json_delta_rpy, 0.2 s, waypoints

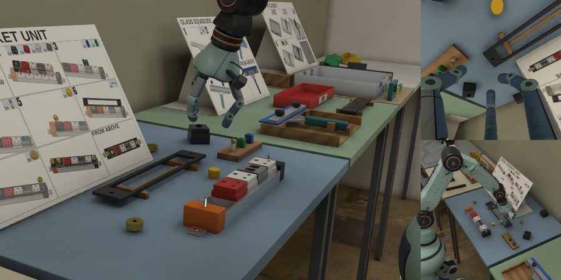R 482 -104 902, 32 -4 -95, 86 43 27, 52, tips 0 -56 146, 20 11 147, -20 11 147. Base. Camera -12 868 1145, 42 -87 -26, -89 -45 6

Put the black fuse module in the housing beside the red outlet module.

{"arm": {"position": {"x": 35.9, "y": -51.8, "z": -6.3}, "rotation": {"roll": -1.6, "pitch": 5.1, "yaw": 5.9}, "grip": 0.36, "thumb": {"thumb_x": 0.0, "thumb_y": -0.6, "thumb_z": 0.0}, "index": {"index_x": 0.4, "index_y": -0.2, "index_z": -0.2}, "middle": {"middle_x": -0.6, "middle_y": -0.1, "middle_z": 0.3}}}
